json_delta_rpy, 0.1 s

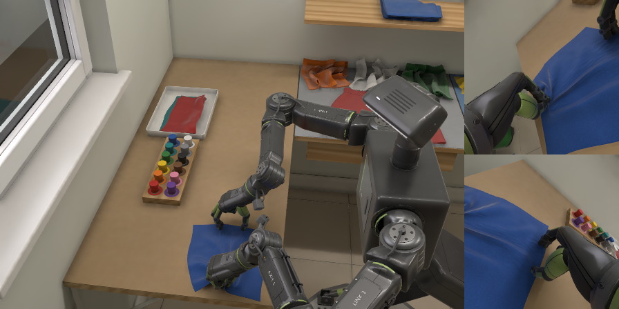R 458 -18 19, 0 4 -100, 100 -5 0, 51, tips 15 14 124, 24 80 125, 7 81 125, -10 40 65, -22 39 59. L 454 188 13, 1 -2 -100, -100 6 -1, 0, tips 13 -38 123, 25 -45 124, 5 -52 122, -11 -43 56, -22 -42 51. Base. Camera 320 1056 1141, 10 -78 -62, -99 -12 -1

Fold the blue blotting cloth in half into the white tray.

{"right": {"position": {"x": -0.6, "y": 0.2, "z": 0.0}, "grip": 0.47}}
